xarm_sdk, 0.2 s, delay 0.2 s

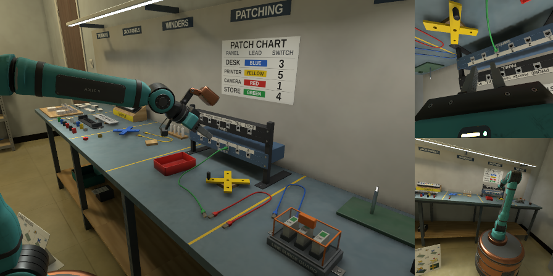R 378 -551 1006, 41 -63 -65, 85 53 2, 29. Base. Camera -508 -619 1284, 95 7 -31, 7 -100 0
arm.set_servo_cartesian([378.3, -550.6, 1006.2, 178.3, 49.2, 120.8])
arm.set_gripper_position(221)
base.move(0.0, 0.0, 0.0)

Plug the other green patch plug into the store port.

arm.set_servo_cartesian([335.2, -553.2, 989.7, 177.0, 47.5, 98.3])
base.move(-0.1, 0.2, 0.0)
